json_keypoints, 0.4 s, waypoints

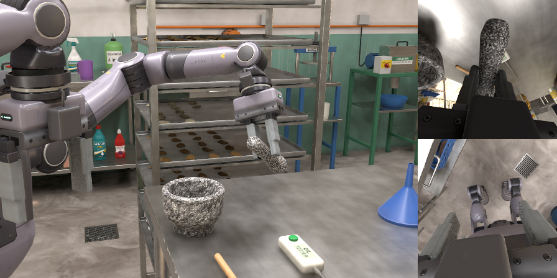R 340 25 222, 0 0 -100, 0 -100 0, 94. L 429 501 166, 35 -36 -87, 93 10 34, 28. Camera 765 -331 436, -48 84 -26, 87 49 0
{"right": {"points": [340.5, 25.2, 341.5, 340.3, 82.3, 221.6, 340.5, -31.7, 221.5]}, "left": {"points": [386.2, 543.2, 269.3, 451.1, 503.0, 173.7, 406.3, 498.2, 157.3]}}

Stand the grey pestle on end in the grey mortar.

{"right": {"points": [340.2, 24.9, 341.4, 340.2, 82.0, 221.5, 340.3, -32.0, 221.4]}, "left": {"points": [330.5, 545.9, 261.8, 384.7, 467.5, 188.1, 364.8, 461.4, 183.1]}}
